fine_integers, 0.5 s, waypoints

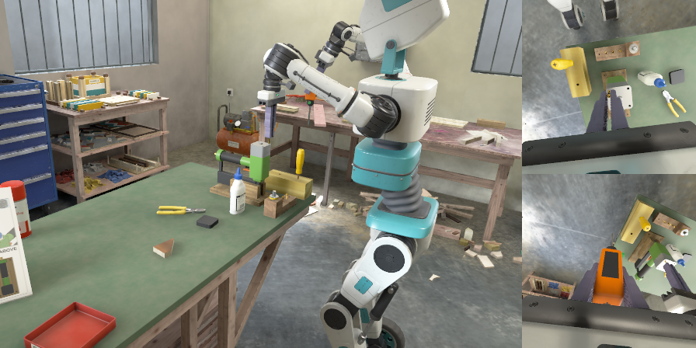R 428 -195 1166, 42 7 -91, -17 99 0, 42. L 477 49 1022, 0 0 -100, 5 100 0, 7. Base. Camera -213 1430 1429, 43 -83 -35, -88 -48 5
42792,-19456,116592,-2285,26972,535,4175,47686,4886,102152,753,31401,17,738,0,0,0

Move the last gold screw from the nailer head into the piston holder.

42729,-19445,116723,-2285,26966,534,3187,44156,4172,103469,764,31408,36,530,0,0,0
